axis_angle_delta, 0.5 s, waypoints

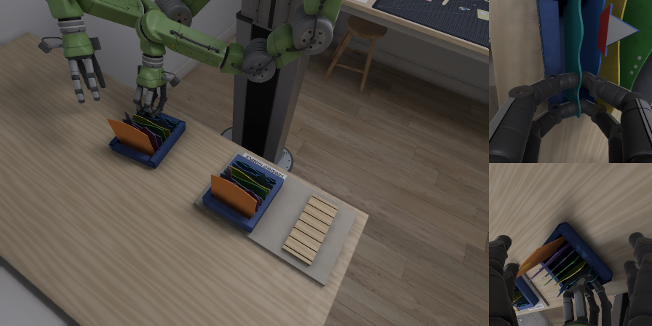R 487 -258 979, 31 35 -88, -56 -68 -47, 126, tips 19 -74 147, 18 74 147, -18 74 147, -18 -74 147. L 384 -161 869, 38 8 -92, 92 10 38, 0, tips 18 15 147, 18 1 142, -18 2 141, -18 16 147. Base. Camera 811 417 1574, -50 -26 -82, -54 84 6

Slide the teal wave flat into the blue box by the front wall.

right position: 0.0 0.0 0.0; rotation: -1.00 0.01 0.00 0.1; thumb: 0.0 0.0 0.0; index: 0.0 0.0 0.0; middle: 0.0 0.0 0.0; ring: 0.0 -0.1 0.0
left gripper: 0.0; thumb: 0.0 -0.6 -0.1; index: 0.0 0.3 -0.1; middle: 0.0 0.3 -0.1; ring: 0.0 -0.6 -0.2
base: 0.0 0.0 0.0
